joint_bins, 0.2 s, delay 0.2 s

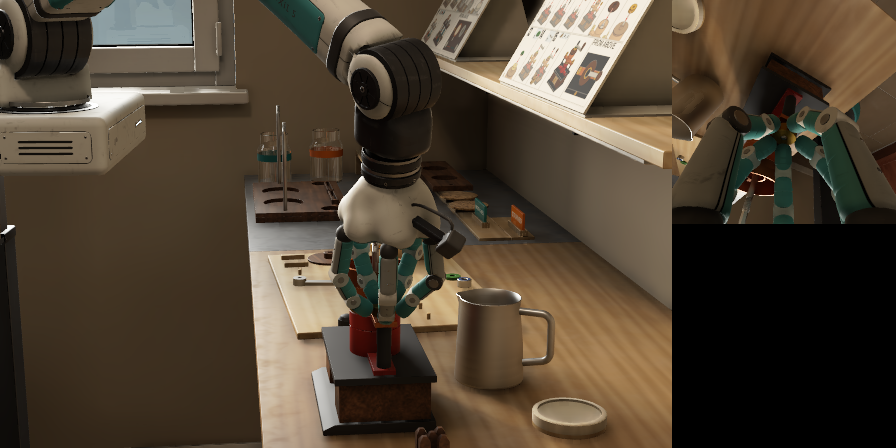R joints 47 59 62 10 73 148, 523 -439 147, -2 28 -96, -94 32 12, 21, tips 0 -20 146, 19 -7 146, 11 17 147, -10 12 144, -16 -4 144. Torso joints 761. Base. Camera 471 -1559 488, 0 97 -22, 100 0 -1

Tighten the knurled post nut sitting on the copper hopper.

128 128 128 128 128 128 45 128 128 129 129 128 129 129 128 128 128 130 129 127 127 130 128 128 128 128
